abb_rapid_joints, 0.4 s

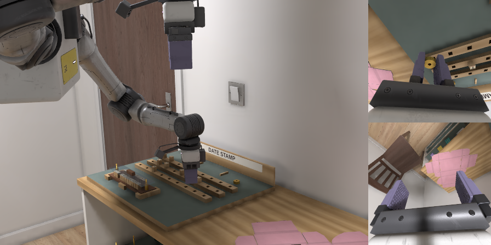R joints 139 75 -120 126 -70 98 -131, 365 -367 1401, 0 0 -100, 0 100 0, 94. L joints 24 32 -56 102 38 -90 54, 405 164 947, 0 -1 -100, -2 100 -1, 20. Torso joints 661. Base. Camera 332 -1241 1513, 4 96 -26, 100 -5 -4
T_ROB_R: MoveAbsJ [139.0,75.4,-120.2,126.1,-70.4,97.5,-131.1], vmax, fine, tool0;
T_ROB_R: g_MoveTo 94.0;
T_ROB_L: MoveAbsJ [24.3,32.2,-55.6,102.1,38.1,-89.6,53.8], vmax, fine, tool0;
T_ROB_L: g_MoveTo 20.4;
Set_torso [661.4];
Set_base [0.0,0.0,0.0];

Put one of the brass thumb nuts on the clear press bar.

T_ROB_R: MoveAbsJ [139.1,75.3,-120.2,126.1,-70.4,97.6,-131.1], vmax, fine, tool0;
T_ROB_L: MoveAbsJ [6.7,37.4,-43.0,114.9,31.5,-92.0,95.9], vmax, fine, tool0;
T_ROB_L: g_MoveTo 0.3;
Set_base [0.0,-0.1,0.0];
